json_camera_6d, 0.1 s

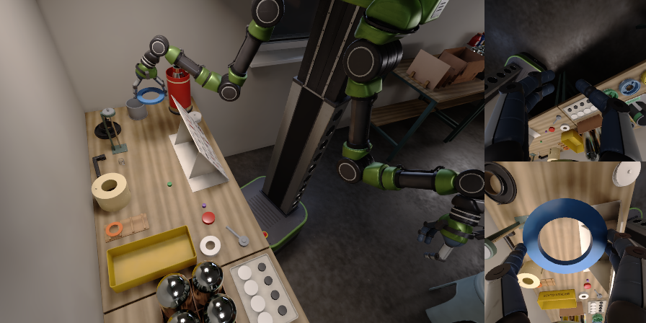R -434 -320 1224, -10 67 74, 93 -20 31, 119, tips 0 -69 146, 12 67 147, -12 67 147. L 555 256 778, -11 66 74, -27 70 -66, 32, tips 0 25 145, 12 -24 146, -12 -24 146. Base. Camera 1041, 11 -66 -74
{"right": {"position": [-0.434, -0.320, 1.224], "rotation": [-0.358, -0.718, 0.596, 0.928, -0.203, 0.313], "gripper": 0.119, "thumb": [0.000, -0.069, 0.146], "index": [0.012, 0.067, 0.147], "middle": [-0.012, 0.067, 0.147]}, "left": {"position": [0.555, 0.256, 0.778], "rotation": [0.958, 0.269, -0.098, -0.265, 0.702, -0.661], "gripper": 0.032, "thumb": [0.000, 0.025, 0.145], "index": [0.012, -0.024, 0.146], "middle": [-0.012, -0.024, 0.146]}, "base": [0.000, 0.000, 0.000]}

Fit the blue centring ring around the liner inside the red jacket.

{"right": {"position": [-0.433, -0.385, 1.259], "rotation": [-0.233, -0.744, 0.626, 0.967, -0.111, 0.228], "gripper": 0.105, "thumb": [0.000, -0.057, 0.149], "index": [0.012, 0.058, 0.149], "middle": [-0.012, 0.058, 0.149]}, "left": {"position": [0.555, 0.256, 0.778], "rotation": [0.958, 0.269, -0.099, -0.265, 0.702, -0.661], "gripper": 0.032, "thumb": [0.000, 0.025, 0.145], "index": [0.012, -0.024, 0.146], "middle": [-0.012, -0.024, 0.146]}, "base": [0.000, 0.000, 0.000]}
